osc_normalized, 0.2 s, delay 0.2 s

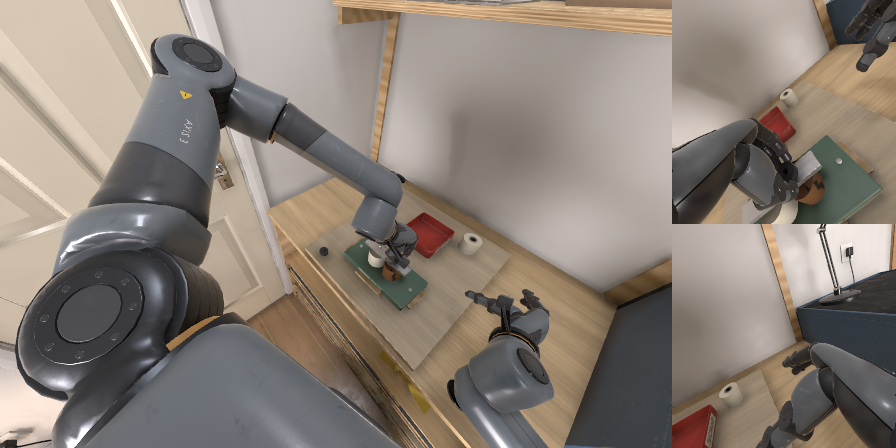R 496 -141 166, 71 39 -58, 48 -88 0, 96, tips 17 -13 122, 29 106 123, 6 107 125, -13 40 67. L 498 94 131, 0 0 -100, -94 35 0, 24, tips 16 -26 124, 25 -67 125, 6 -66 125, -13 -40 66. Base. Camera 117 43 639, 57 37 -73, 55 -84 0

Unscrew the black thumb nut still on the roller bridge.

[0.000, 0.000, 0.000, 0.000, 0.000, 0.000, -1.00, 0.000, 0.000, 0.000, 0.000, 0.000, 0.000, 0.000, 0.000, 0.000, 0.000, 0.000, 0.000, 0.003, -0.003, 0.000, 0.010, 0.007, 0.290, 0.86, 0.012, -0.128, -0.041, -0.008, 0.049, -0.018, 0.000, 0.042, -0.025, 0.001, -0.003, -0.012, 0.000, 0.000, 0.000]
